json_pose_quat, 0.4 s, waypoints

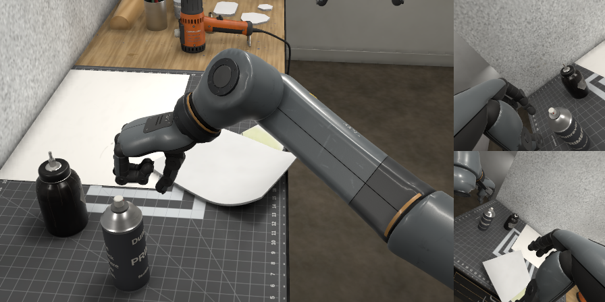R 480 -282 1296, 0 0 -100, 100 0 0, 96, tips 17 -13 122, 29 106 124, 6 107 125, -18 107 121. L 783 -13 1117, 16 -2 -99, -99 -1 -16, 18, tips 17 -23 124, 26 -70 125, 6 -44 75, -13 -40 67. Camera 621 533 1587, 7 -80 -60, -100 -9 0
{"right": {"position": [0.480, -0.282, 1.296], "rotation": [0.000, -0.707, -0.707, 0.000], "gripper": 0.096, "thumb": [0.017, -0.013, 0.122], "index": [0.029, 0.106, 0.124], "middle": [0.006, 0.107, 0.125], "ring": [-0.018, 0.107, 0.121]}, "left": {"position": [0.783, -0.013, 1.117], "rotation": [0.050, -0.707, 0.703, -0.066], "gripper": 0.018, "thumb": [0.017, -0.023, 0.124], "index": [0.026, -0.070, 0.125], "middle": [0.006, -0.044, 0.075], "ring": [-0.013, -0.040, 0.067]}}

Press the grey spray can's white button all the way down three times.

{"right": {"position": [0.479, -0.282, 1.296]}, "left": {"position": [0.806, -0.034, 1.082], "rotation": [0.059, -0.705, 0.702, -0.078], "middle": [0.006, -0.043, 0.075]}}
